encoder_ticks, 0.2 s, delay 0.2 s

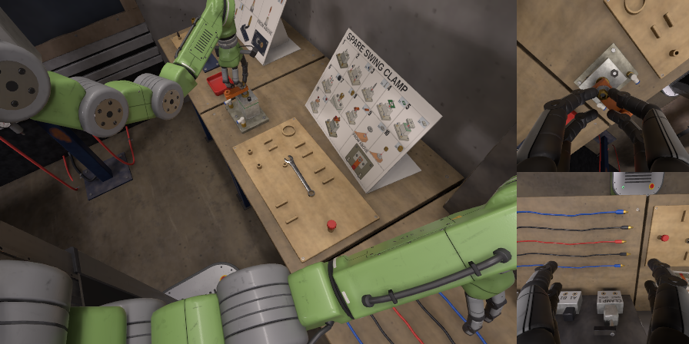R joints 14 10 70 35 115 154 11, 561 -319 270, 0 0 -100, 0 100 0, 126, tips 18 -74 147, 18 74 147, -18 74 147, -18 -74 147. L joints 32 31 12 63 130 135 143, 534 483 143, 0 0 -100, -70 -71 0, 14, tips 18 14 147, 18 -15 147, -18 -15 146, -18 14 146. Torso joints 808. Base. Camera 299 -316 817, 15 53 -83, 88 -46 -14
2211,2164,2848,2441,3357,3796,2170,126,18,-74,147,18,74,147,-18,74,147,-18,-74,147,2416,2405,2188,2763,3525,3582,3672,14,18,14,147,18,-15,147,-18,-15,146,-18,14,146,808,0,0,2048

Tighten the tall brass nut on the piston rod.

2211,2164,2847,2441,3357,3796,2171,126,18,-74,147,18,74,147,-18,74,147,-18,-74,147,2416,2424,2201,2709,3552,3546,3354,0,18,7,144,18,-5,143,-18,-4,143,-18,4,143,808,0,0,2048
